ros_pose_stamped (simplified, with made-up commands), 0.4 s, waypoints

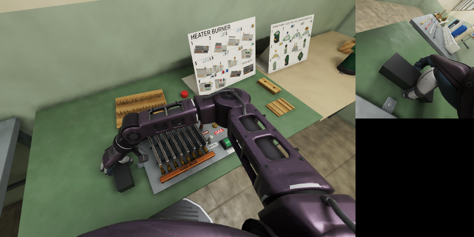R 264 214 37, 0 0 -100, -49 87 0, 61, tips 12 3 105, 20 76 105, 5 77 105, -8 34 56, -18 33 50. Base. Camera 125 4 533, 59 4 -81, 6 -100 0
pose: {position: {x: 0.2642, y: 0.2139, z: 0.0368}, orientation: {x: -0.255, y: 0.967, z: -0.001, w: 0.001}}
gripper: {position: 0.0611}
thumb: {thumb_x: 0.0123, thumb_y: 0.0025, thumb_z: 0.1046}
index: {index_x: 0.0197, index_y: 0.0758, index_z: 0.1054}
middle: {middle_x: 0.0051, middle_y: 0.0766, middle_z: 0.1054}
ring: {ring_x: -0.0079, ring_y: 0.0335, ring_z: 0.0558}
little: {little_x: -0.0182, little_y: 0.0330, little_z: 0.0497}
base: {forward: 0.0000, left: 0.0000, turn_left: 0.000}

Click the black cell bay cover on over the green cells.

pose: {position: {x: 0.2639, y: 0.2135, z: 0.0347}, orientation: {x: -0.255, y: 0.967, z: -0.001, w: 0.001}}
gripper: {position: 0.0577}
thumb: {thumb_x: 0.0133, thumb_y: 0.0090, thumb_z: 0.1046}
index: {index_x: 0.0187, index_y: 0.0693, index_z: 0.1054}
middle: {middle_x: 0.0041, middle_y: 0.0705, middle_z: 0.1054}
ring: {ring_x: -0.0080, ring_y: 0.0334, ring_z: 0.0558}
little: {little_x: -0.0177, little_y: 0.0327, little_z: 0.0490}
